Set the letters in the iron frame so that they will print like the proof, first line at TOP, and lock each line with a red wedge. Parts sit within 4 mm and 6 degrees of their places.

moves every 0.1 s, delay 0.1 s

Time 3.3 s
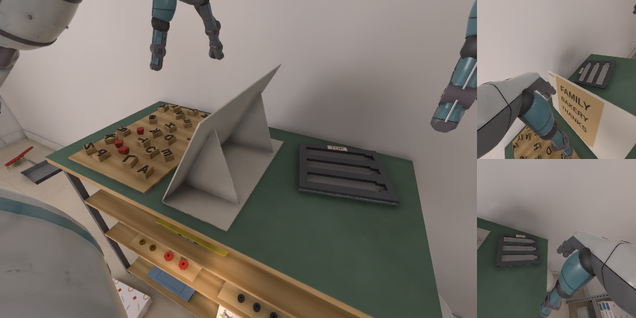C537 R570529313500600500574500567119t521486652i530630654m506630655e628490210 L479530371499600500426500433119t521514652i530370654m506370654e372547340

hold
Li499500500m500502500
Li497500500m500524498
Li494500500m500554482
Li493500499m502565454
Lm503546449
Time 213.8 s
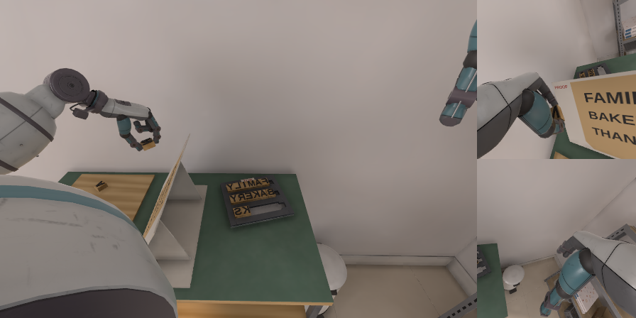C537 R585534326500600500574500568119t521486652i530630654m506630655e638526231 L431600402510599507422512439020t522469653i523415655m509444578e351585290

L555460510500483497500e506476536
L559468508499483498500
L564483503499482498500
L567498498499482498500
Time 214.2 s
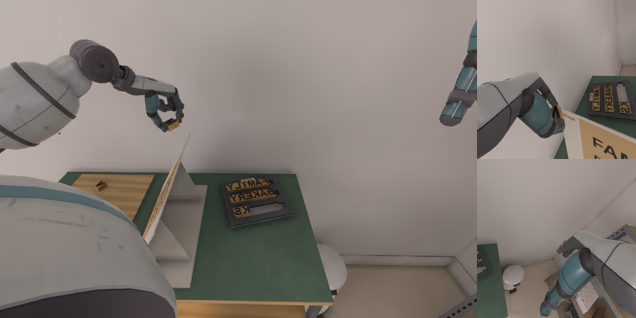C537 R585534326500600500574500568119t521486652i530630654m506630655e638526232 L453585406510599509439513422020t522469653i523415655m509444578e354576305

L563520492499483499500
L557535488498483500500
L550548486498483500500e516480532
L545552484498483500500e521478535
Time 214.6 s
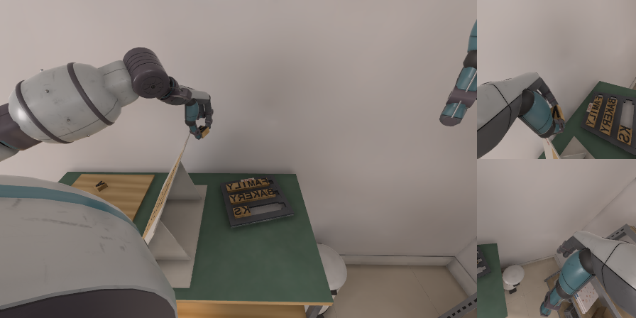C537 R585534326500600500574500567119t521486652i530630654m506630655e638525231 L478593403509599509460512409020t522469653i523414655m509444578e360568321

L541556483497483501500
L541555484497483502500
L539555484497483503500
L538552485497484503500
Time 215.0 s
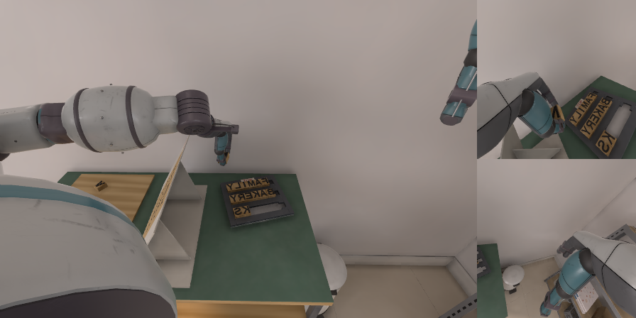C537 R585534326501600500574500567119t521486652i530630654m506630655e638525232 L494615397505600507482507402020t522469653i523415655m509444578e371559337

L536549485498484502500
L534547486498485502500e569468551
L533546486498485502500
L533545487499485502500
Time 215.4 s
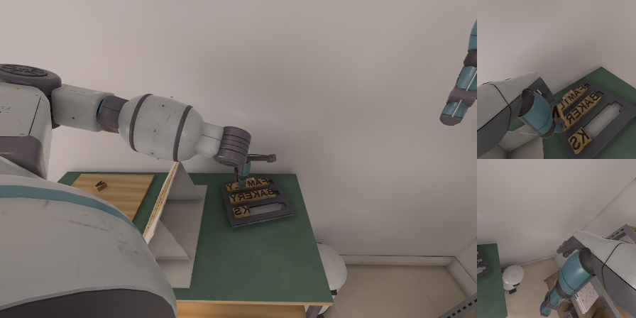C537 R585534326500600500574500567119t521486652i530630654m506630655e638525231 L508635391501600504503504400020t522469653i523415655m509444578e394547358

L532547486499486502500
L527544489499489502500e577491526
L519538492499492501500e565491517
L509526496500495500500e543490510
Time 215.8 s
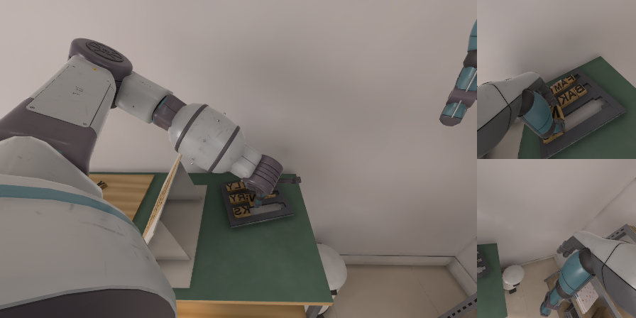C537 R585534326500600500574500567119t521486652i530630654m506630655e637526231 L519654386498600503520503402020t522469653i523415655m509444578e426540373

L502517498e523493505
hold
L500500501
hold
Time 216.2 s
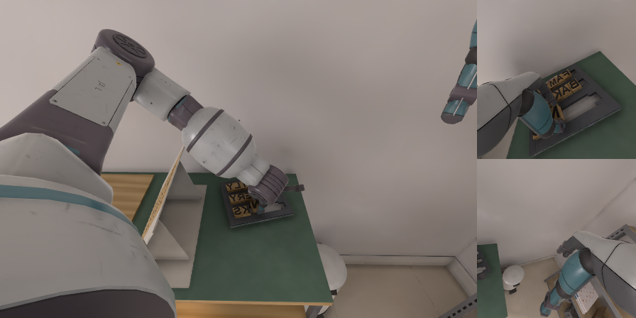C537 R584533326500600500574500568119t521486652i530630654m506630655e638525231 L521659385498600503523503403020t522469653i523415655m509444578e438537376

hold
hold
hold
L498502499499499501500
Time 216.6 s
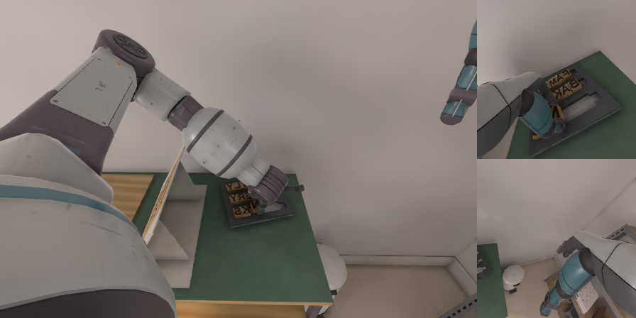C537 R584534326500600500574500568119t521486652i530630654m506630655e637525231 L521659385498600503523503403020t522469653i523415655m509444578e438537376

L496505498t501489498i502511498e506494501
L496505499499499501500t500496499i500504499e507496500
L498503499t500501500i500499500
L498500500
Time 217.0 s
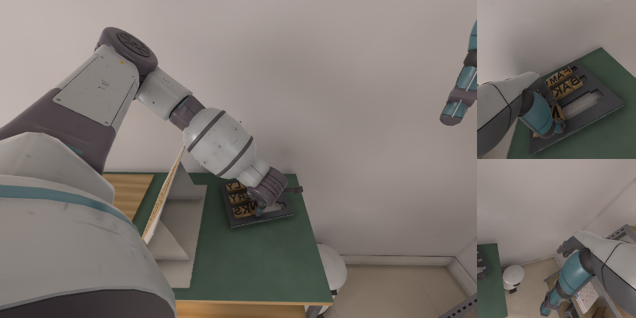C537 R585534326500600500574500567119t521486652i530630654m506630655e638526232 L520661385497600502525502403021t521470653i522414655m509444578e440536376

L497503498t500501500
Li500499500
Lt500503500i499497500
Lt500505500i499495500m500501504
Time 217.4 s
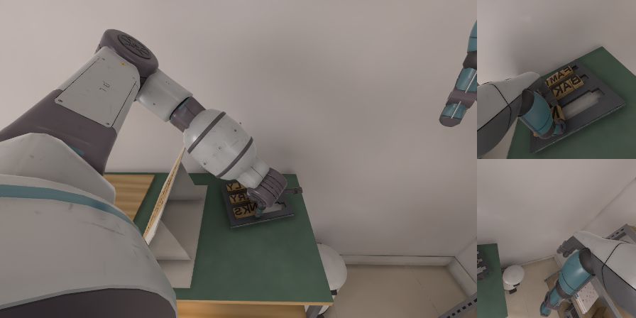C537 R585534326500600500574500568119t521486652i530630654m506630655e638526231 L519662385497600502525502403023t521472653i523412655m509444578e440537376

Lt500504500i499497500m500502509
Lm500502509
Lm500501508
Lm500500505
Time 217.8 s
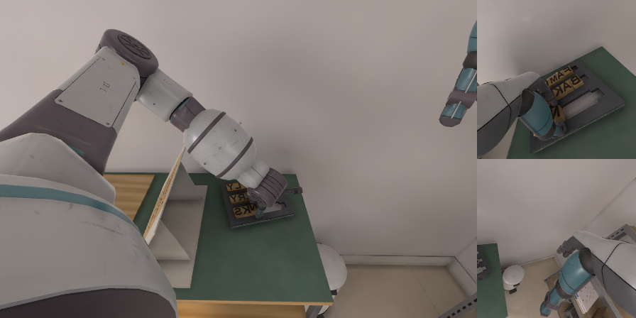C537 R585535326500600500574500568119t521486652i530630654m506630655e638526231 L519662385497600501525502403028t521476653i522408655m509446588e440537377

hold
Lm500499502
hold
L499499500
L499495500m500500501
L500490500
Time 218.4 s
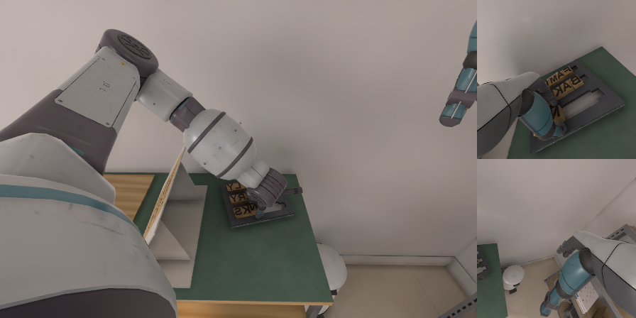C537 R585535326500600500574500568119t521486652i530630654m506630655e638526231 L519662385497600501524502403029t521476653i522408655m509445592e440536376

L500487502
L498487505
L494491512
L491496518
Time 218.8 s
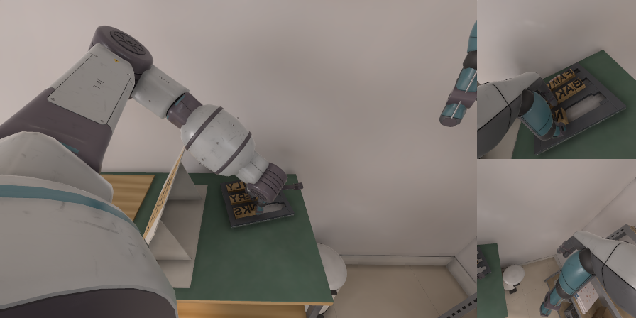C537 R585535326500600500574500568119t521486652i530630654m506630655e638526231 L519658385497600502524502403028t521476653i522408655m509446593e437535376

L491503516
L495508510
L498509504
L500507501
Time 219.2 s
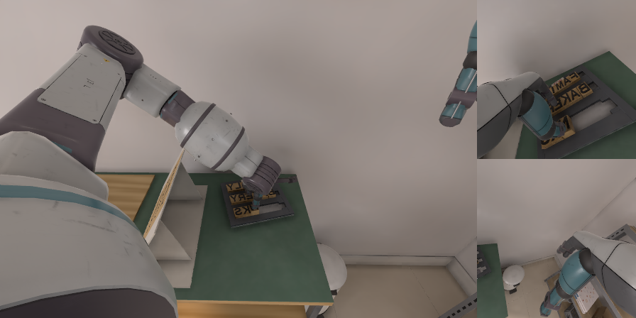C537 R585535326500600500574500568119t521486652i530630654m506630655e638526231 L516658391497600501524502403030t521477653i522408655m509446593e433535375

L500500500
L500493499
L500493500
L500496500
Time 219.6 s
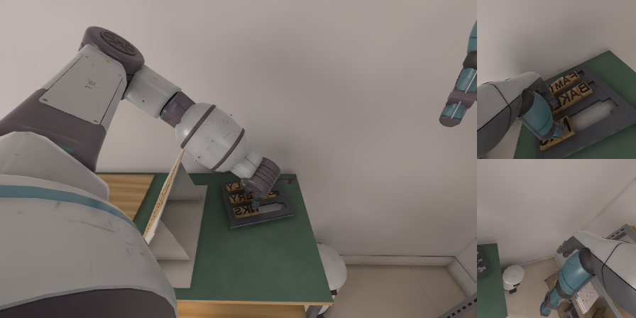C537 R585535326500600500574500568119t521486652i530630654m506630655e638526231 L516658391497600501524502403029t521476653i522408655m509446593e433535375

hold
hold
hold
hold
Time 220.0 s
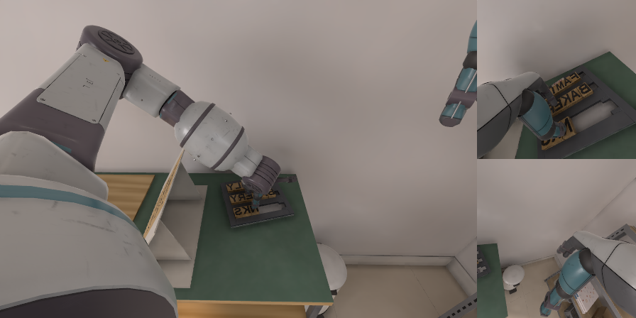C537 R585535326500600500574500568119t521486652i530630654m506630655e638526231 L516657391497600502525502403029t521476653i522408655m509446593e432535375

L498492501500501500500
L495483503
L487468508500503499500
L478458513501505499500
L472451517503506498500
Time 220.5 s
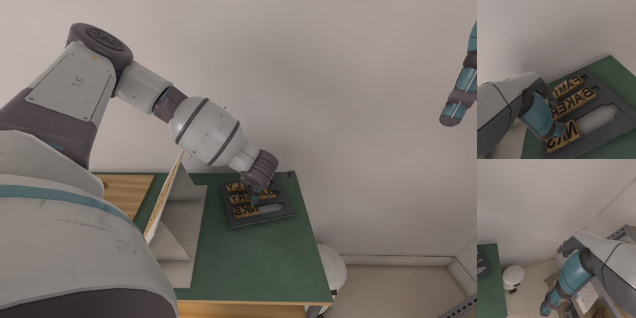C537 R585535326500600500574500568119t521486652i530630654m506630655e638526231 L513651393497600502523502403029t521476653i522408655m509446593e425533372

L470451517505506497500e424527468
L470453517506506496500
L471455517507506496500
L473454517508506495500
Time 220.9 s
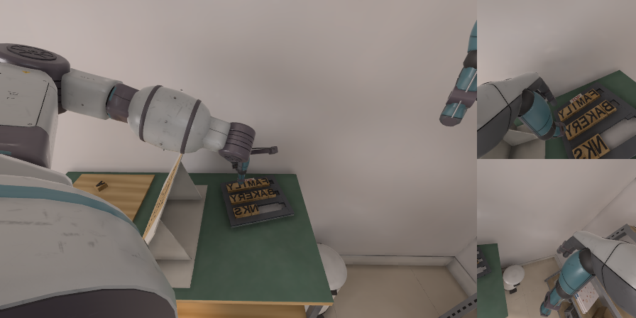C537 R585534326500600500574500568119t521486652i530630654m506630655e638526231 L502631400501600507514507401029t521476653i522408655m509446593e396542360

L470452517509506495500e450561453
L468448519509506495500e458557453
L464445520510507495500e467550454
L463443521510507496500e473544458
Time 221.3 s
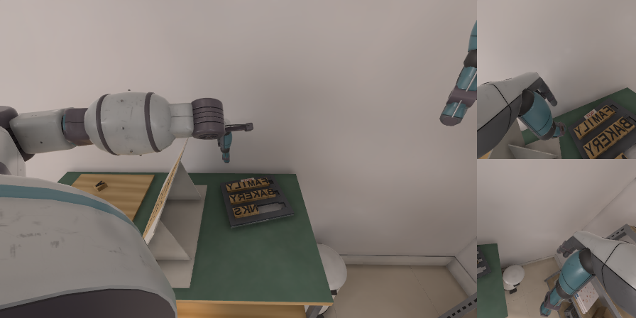C537 R585534326500600500574500568119t521486652i530630654m506630655e638526231 L491611407509598518507517402029t521476653i522408655m509446593e375565341

L458446519508507497500e480538462
L454446517506507498500e485532466
L445462507504507500500e484533460
L438477497503507501500e482536451
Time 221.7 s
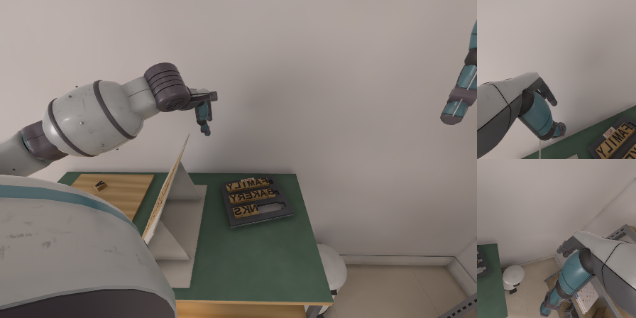C537 R585534326500600500574500568119t521486652i530630654m506630655e638525231 L475589414516595527498527404029t521476653i522408655m509446593e367581326

L433501492502507502500e482538442
L432518493501507502500e483536437
L435532497500507503500e486528440
L438538501499507503500e489520447
